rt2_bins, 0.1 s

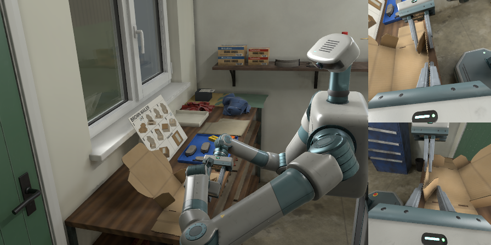R 508 -78 19, 5 88 -48, 100 -5 0, 45. L 498 12 33, 6 -65 -76, -99 4 -11, 5. Base. Camera 164 1217 821, 30 -89 -34, -95 -31 -6

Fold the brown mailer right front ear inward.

0 128 128 128 128 128 128 165 129 128 128 128 131 128 255 128 128 128
